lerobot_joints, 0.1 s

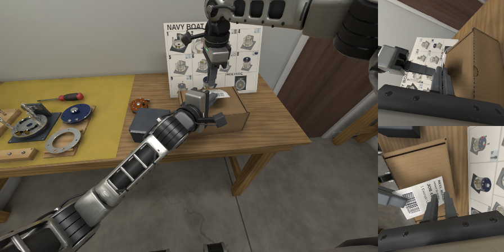R joints 102 18 -109 60 -73 83 -54, 571 -131 161, 2 0 -100, 100 6 2, 14. L joints 25 5 -51 107 -4 -42 125, 485 -121 155, 75 -63 -17, -23 -1 -97, 0. Torso joints 448. Base. Head -6 49. Camera 117 -8 457, 65 -7 -76, -10 -99 0
{"right_j1.pos": 102.4, "right_j2.pos": 18.2, "right_j3.pos": -108.7, "right_j4.pos": 60.4, "right_j5.pos": -73.2, "right_j6.pos": 82.6, "right_j7.pos": -54.0, "right_grip.pos": 13, "left_j1.pos": 24.7, "left_j2.pos": 5.2, "left_j3.pos": -50.9, "left_j4.pos": 107.1, "left_j5.pos": -4.3, "left_j6.pos": -41.6, "left_j7.pos": 124.9, "left_grip.pos": 0, "t1.pos": 447.7, "forward.pos": 0.0, "left.pos": 0.0, "turn_left.pos": 0.0, "pan.pos": -5.8, "tilt.pos": 49.4}

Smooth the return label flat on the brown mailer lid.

{"right_j1.pos": 99.9, "right_j2.pos": 18.1, "right_j3.pos": -109.4, "right_j4.pos": 60.5, "right_j5.pos": -74.5, "right_j6.pos": 80.2, "right_j7.pos": -53.7, "right_grip.pos": 13, "left_j1.pos": 22.3, "left_j2.pos": 5.3, "left_j3.pos": -50.9, "left_j4.pos": 105.7, "left_j5.pos": -6.2, "left_j6.pos": -38.6, "left_j7.pos": 124.9, "left_grip.pos": 0, "t1.pos": 447.7, "forward.pos": 0.1, "left.pos": 0.0, "turn_left.pos": 0.0, "pan.pos": -5.9, "tilt.pos": 49.3}
